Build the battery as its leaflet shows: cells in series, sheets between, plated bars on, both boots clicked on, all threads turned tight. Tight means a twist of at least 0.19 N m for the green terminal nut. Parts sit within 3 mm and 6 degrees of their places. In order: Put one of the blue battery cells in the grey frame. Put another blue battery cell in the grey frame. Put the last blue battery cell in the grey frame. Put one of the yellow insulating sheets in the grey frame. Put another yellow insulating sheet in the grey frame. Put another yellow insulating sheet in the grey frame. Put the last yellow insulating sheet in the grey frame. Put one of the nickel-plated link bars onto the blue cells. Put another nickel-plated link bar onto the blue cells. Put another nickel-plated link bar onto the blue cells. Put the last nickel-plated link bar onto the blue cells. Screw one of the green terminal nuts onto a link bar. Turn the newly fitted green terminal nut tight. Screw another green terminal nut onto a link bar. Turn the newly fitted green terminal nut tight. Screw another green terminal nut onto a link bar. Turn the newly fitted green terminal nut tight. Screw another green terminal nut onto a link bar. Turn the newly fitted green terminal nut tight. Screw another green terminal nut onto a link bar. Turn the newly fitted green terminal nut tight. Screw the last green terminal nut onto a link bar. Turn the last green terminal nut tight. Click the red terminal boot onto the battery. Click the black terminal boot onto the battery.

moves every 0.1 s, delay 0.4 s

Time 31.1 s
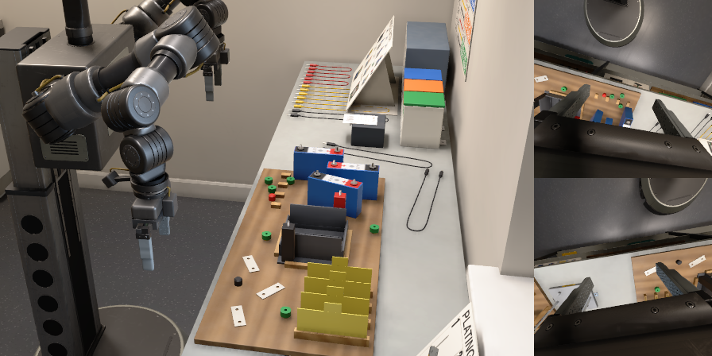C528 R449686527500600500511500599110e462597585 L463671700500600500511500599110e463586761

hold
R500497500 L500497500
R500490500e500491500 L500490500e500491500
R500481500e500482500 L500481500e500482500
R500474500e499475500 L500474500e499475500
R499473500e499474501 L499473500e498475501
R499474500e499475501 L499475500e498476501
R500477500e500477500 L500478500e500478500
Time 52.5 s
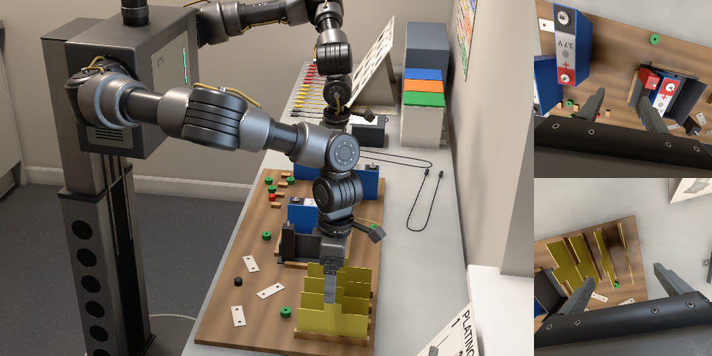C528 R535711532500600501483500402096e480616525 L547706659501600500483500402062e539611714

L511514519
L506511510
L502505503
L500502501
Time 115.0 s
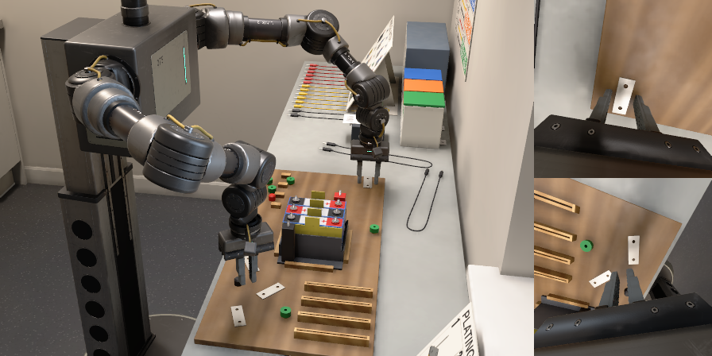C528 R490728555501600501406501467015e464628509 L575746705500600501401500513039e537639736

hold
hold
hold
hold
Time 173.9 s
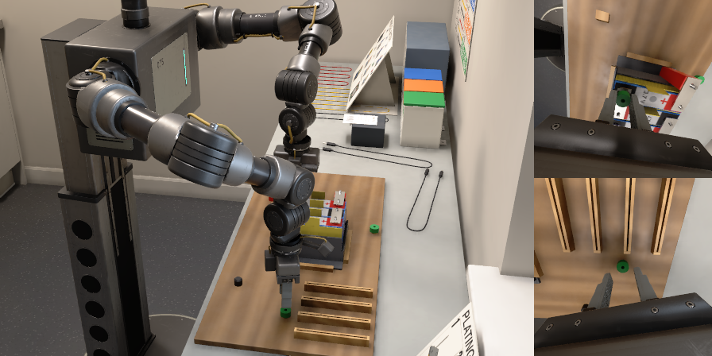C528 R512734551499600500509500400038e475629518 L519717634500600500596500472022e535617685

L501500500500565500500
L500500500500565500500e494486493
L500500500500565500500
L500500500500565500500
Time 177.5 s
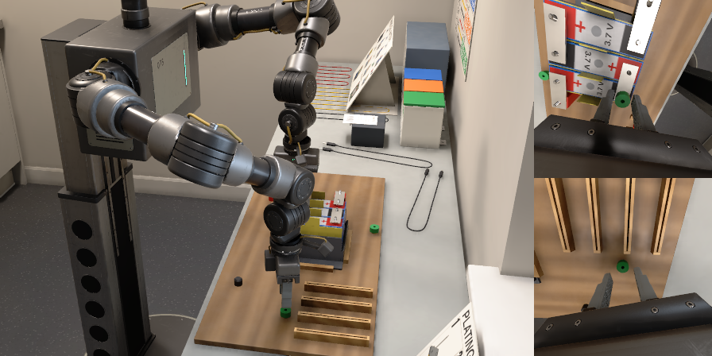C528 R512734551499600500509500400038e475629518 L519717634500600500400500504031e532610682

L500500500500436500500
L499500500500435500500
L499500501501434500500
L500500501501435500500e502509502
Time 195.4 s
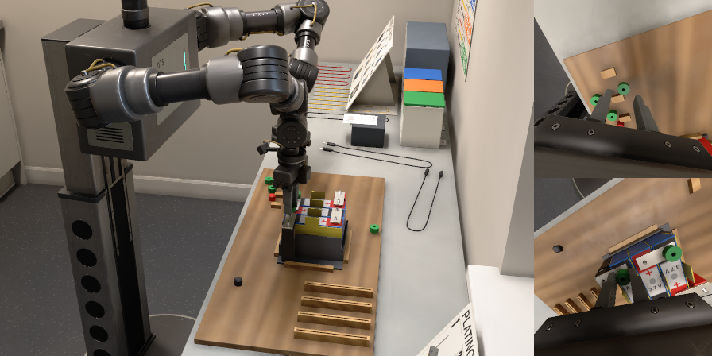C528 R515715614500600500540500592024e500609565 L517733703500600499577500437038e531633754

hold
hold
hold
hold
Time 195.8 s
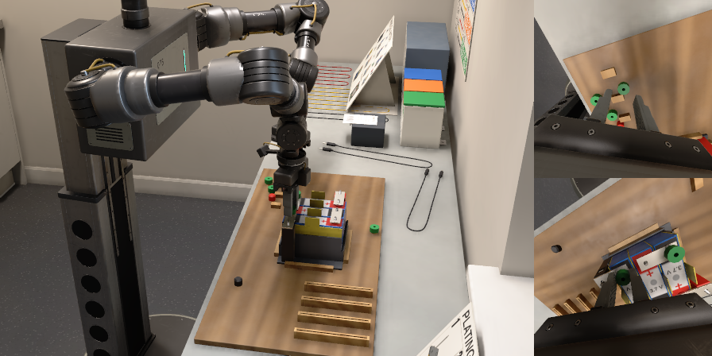C528 R516716613500600500540500592024e501611566 L517733703500600499577500437038e531633754

hold
R500500500500517499500
R500500500500536499500
R500500500500551500500
R500500500500558500500
R500500500500562500500
R500500500500564499500
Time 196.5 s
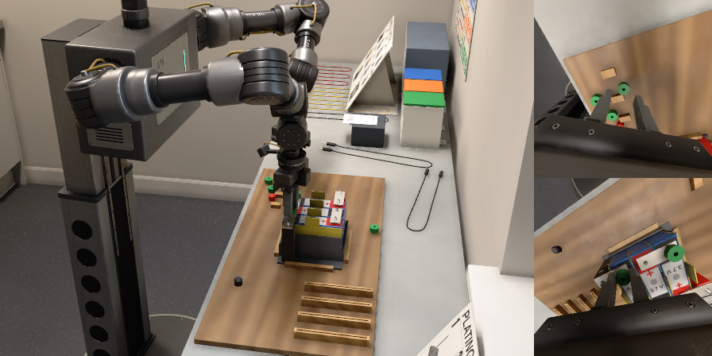C528 R516716613500600500546500589024e501611565 L517733703500600499577500437038e531633754

R500500500500563499500e500508495
R500500500500563500500
R500500500500563500500
R500500500500564499500
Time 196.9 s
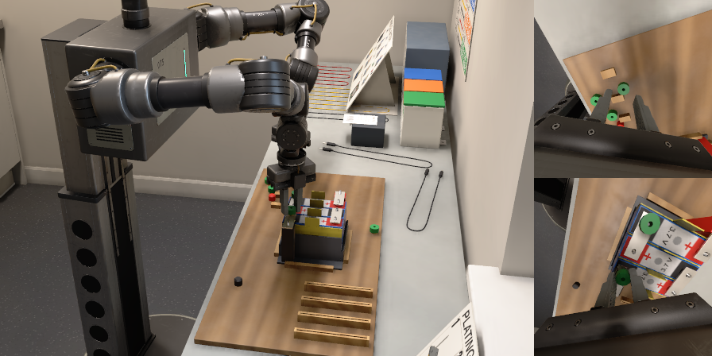C528 R516716614500600500594500535024e501615563 L517733703500600499577500437038e531633754

R500500500500564499500
R500500500500563499500e500499499
R499500500500563499500
R499500500500563499500e500501499
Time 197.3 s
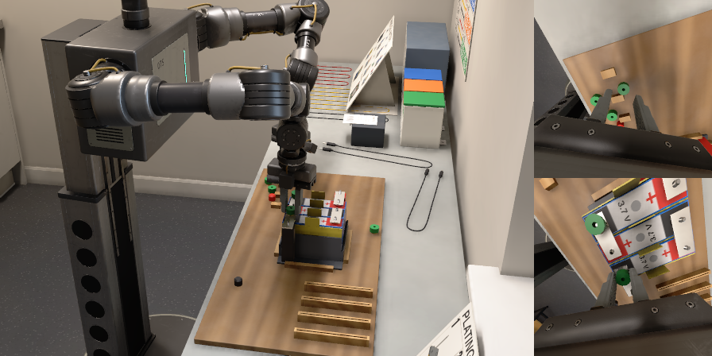C528 R516716614500600500589500454024e501619561 L517733703500600499577500437038e531633754

R499500500500564500500e500499500
R499500499500563500500e500496501
R499500500500563500500
R499500500500563500500e500504498
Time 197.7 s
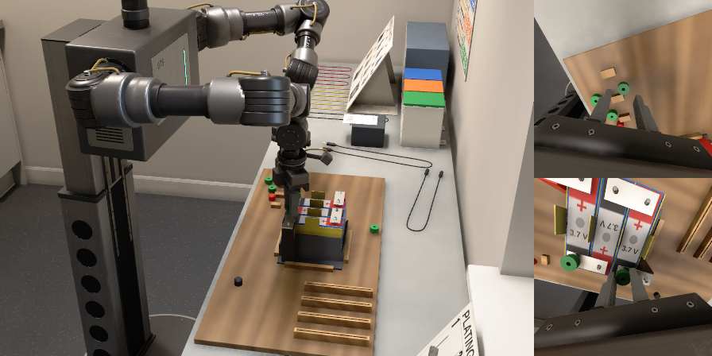C528 R516716613500600500525500403024e501621561 L517733703500600499577500437038e531633754

R499500500500563500500e500497500
R499500500501563500500
R499500500500564500500e500502499
R499500500500563500500e500498500
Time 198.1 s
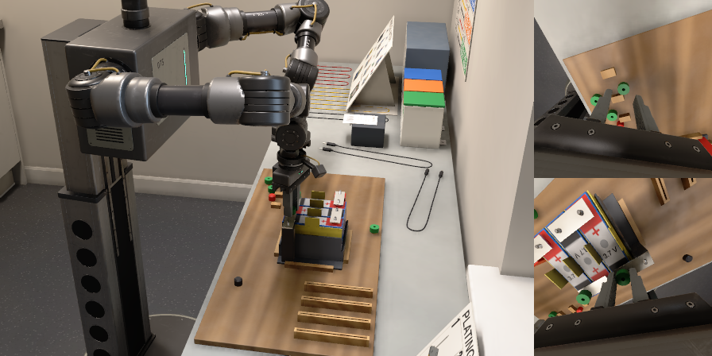C528 R516716613501600500443500418024e501621560 L517733703500600499577500437038e531633754

R499500500501563500500
R499500500501563499500e499503497
R499500500500564500500e500498501
R499500500500563500500e500495501
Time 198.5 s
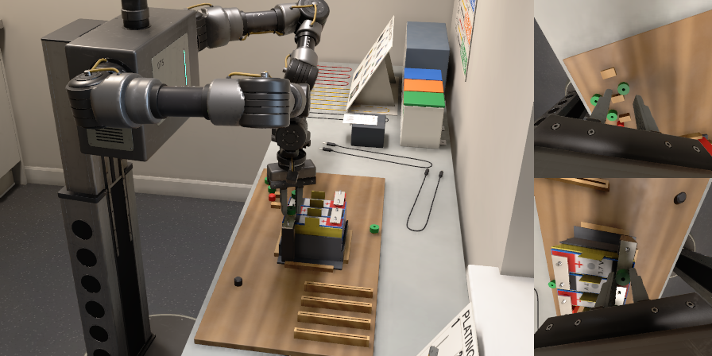C528 R516716613500600500401500488024e501622560 L517733703500600499577500437038e531633754

R499500501500558499500
R500500500500549499500
R500500500500530500500
R500500500500514500500
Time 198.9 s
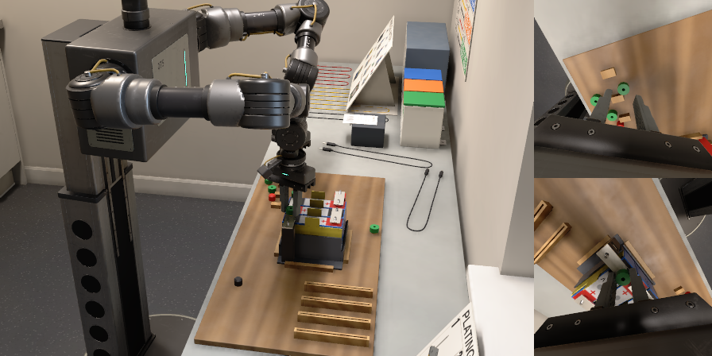C528 R516716613500600500425500566024e501622560 L517733703500600499577500437038e531633754

hold
hold
hold
R500500500500482500510
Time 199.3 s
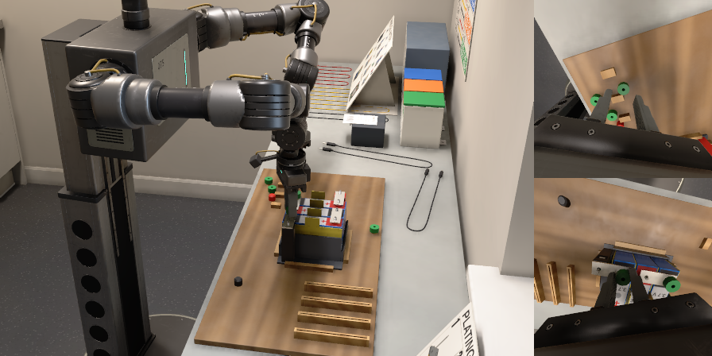C528 R516716613500600500479500598024e501623560 L517733703500600499577500437038e531633754

R500500500500463500508e500492501
R500500500500448500500
R500500500500440500500
R500500499500437500500e500490505
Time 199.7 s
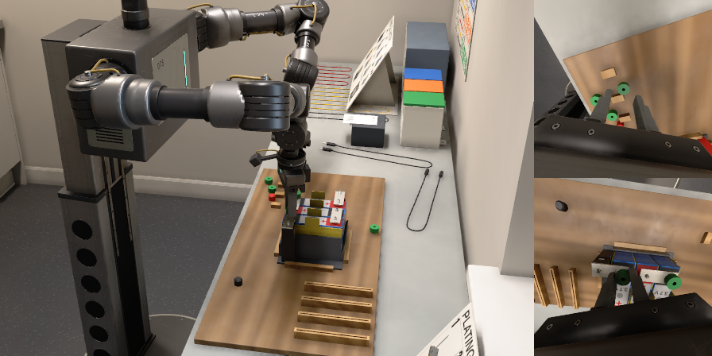C528 R516716613500600500483500598024e501623560 L517733703500600499577500437038e531633754

R500500499500436500500
R500500500500436500500e500487506
R500500500500436500500
R501499500500437500500
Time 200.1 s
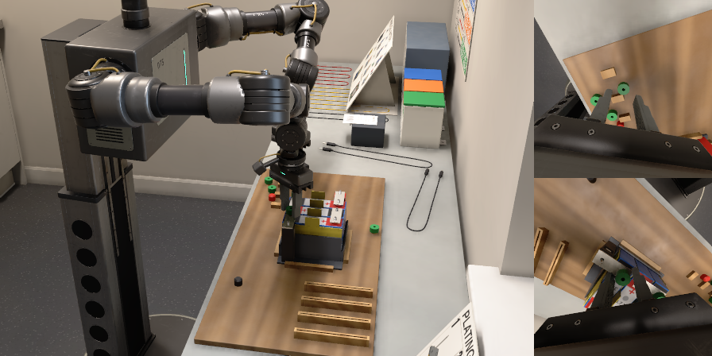C528 R516716613500600500429500571032e501620561 L517733703500600499577500437038e531633754

R500500500500436500500e500488508
R501500500500436500500
R500500500500435500500
R500499500500436500500e499488507
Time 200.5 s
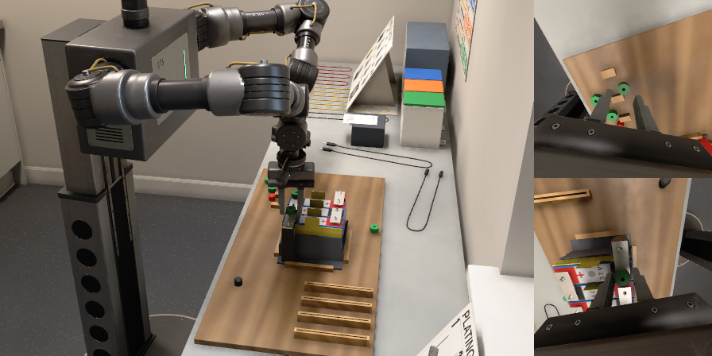C528 R516716613500600500400500493032e501616563 L517733703500600499577500437038e531633754

R500499500500436500500
R500500501500436500500
R500500501500436500500e499488509
R500500500500436500500
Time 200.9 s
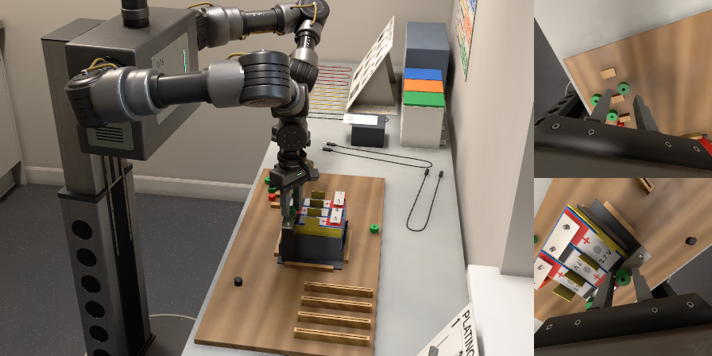C528 R516716613500600500440500420032e501611565 L517733703500600499577500437038e531633754

R500499500501436500500
R499500501501436500500e499496500
R499500500500436500500
R499500500500435500500e500501499
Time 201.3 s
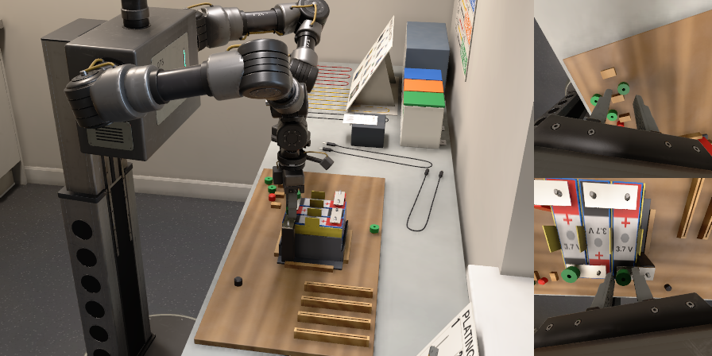C528 R516716613500600500521500402032e501607569 L517733703500600499577500437038e531633754

R499500500500436500500
R499500500500436500500e500499500
R500500499500436500500e500501498
R500500500500435500500
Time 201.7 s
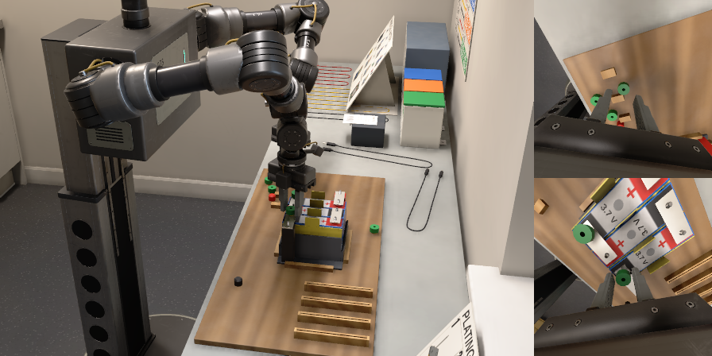C528 R516716614500600500587500451032e500605571 L517733703500600499577500437038e531633754

R500500500500437500500
R500499500500442500500
R499499500500454500481
R499500500500486500500
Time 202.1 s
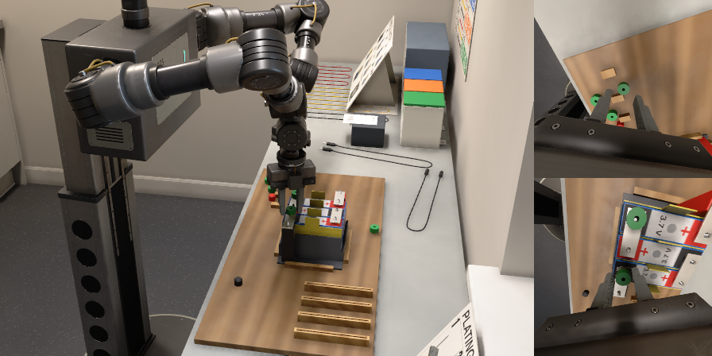C528 R516716614500600500594500534032e500604571 L517733703500600499577500437038e531633754

R500500500500522500500
R501500499500549500500
R501500500500561500500
R501500500500565500500e501509490
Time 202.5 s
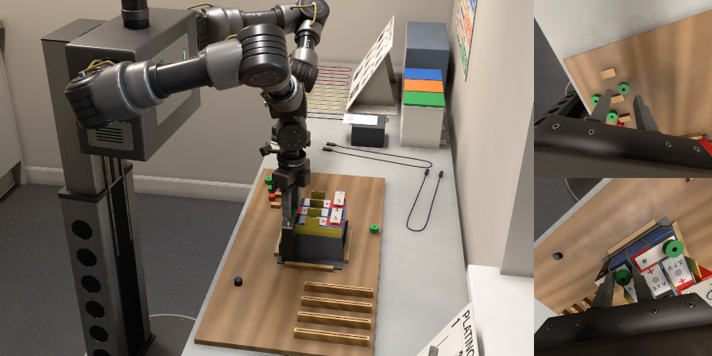C528 R516716614500600500544500590032e500602573 L517733703500600499577500437038e531633754

R501500500500565500500
R500500500500564500500
R500500499500565500500
R500500499500565500500
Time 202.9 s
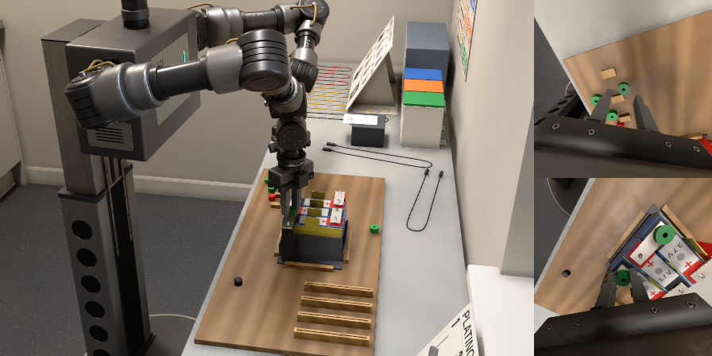C528 R515716614500600500581500559024e500605570 L517733703500600499577500437038e531633754

R500500499500565500500e501512494
R499500499500565500500
R499500499500565500500
R499500500500565500500e500510493
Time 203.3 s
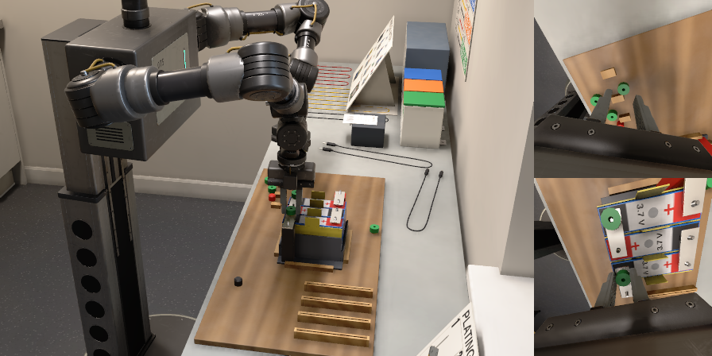C528 R516716614500600500597500477024e501609567 L517733703500600499577500437038e531633754

R499500500500566500500
R499500500500565500500
R499500500500565500500
R499500500500565500500e500510494
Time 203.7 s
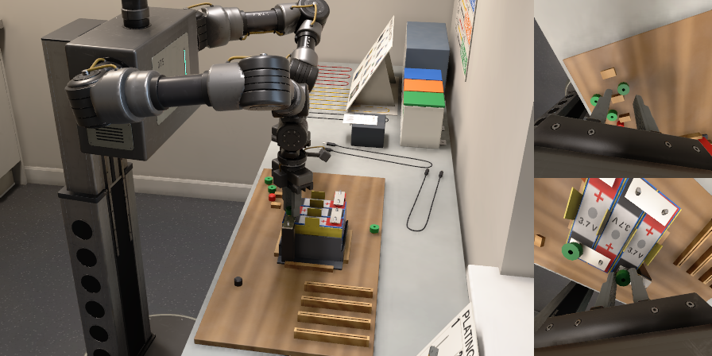C528 R516716613500600500547500411024e501614563 L517733703500600499577500437038e531633754

R499500500500565500500
R499500501500564500500
R499500501500564500500e500502498
R499500501500564500500e500497500
